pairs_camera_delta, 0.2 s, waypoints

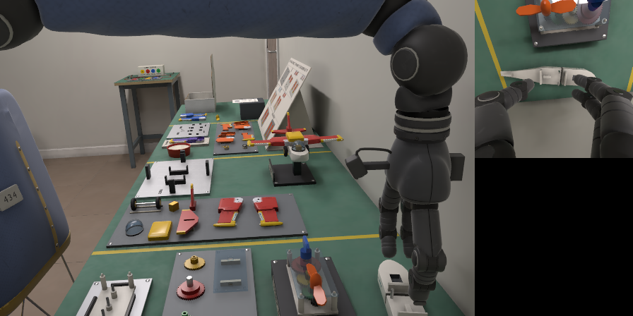R 227 140 529, 6 94 33, 14 -33 93, 73, tips 0 -49 177, 15 47 178, -15 47 178. Base. Camera 398, -6 -95 -32

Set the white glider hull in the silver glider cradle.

position x=+1 y=+10 z=+3 grip=+1 thumb thumb_x=+0 thumb_y=+1 thumb_z=+0 index index_x=+0 index_y=+0 index_z=+0 middle middle_x=+0 middle_y=+0 middle_z=+0 | base forward=+0 left=+0 turn_left=+0.0
